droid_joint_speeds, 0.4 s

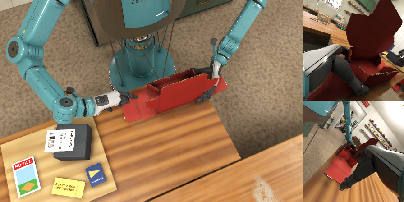R joints 34 53 -27 96 114 -73 -72, 442 -221 82, 1 41 -91, 4 91 41, 69, tips 16 -11 124, 15 103 125, 6 44 74. L joints 49 52 -83 103 66 8 61, 454 72 22, -6 -93 -37, -100 8 -3, 96, tips 16 21 118, 21 -115 119, 5 -110 124. Torso joints 267. Base. Camera 784 -237 930, -34 13 -93, 37 93 -1

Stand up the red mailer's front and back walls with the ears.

[-0.02, 0.00, 0.01, -0.02, 0.00, 0.00, -0.03, 0.43, 0.000, 0.031, 0.002, 0.000, -0.037, 0.001, 0.000, 0.000, 0.000, 0.00, 0.00, 0.00, 0.00, 0.00, 0.00, 0.00, 0.00, 0.002, -0.023, 0.009, -0.002, 0.007, 0.003, 0.000, 0.007, 0.000, 0.000, 0.000, 0.000, 0.000]
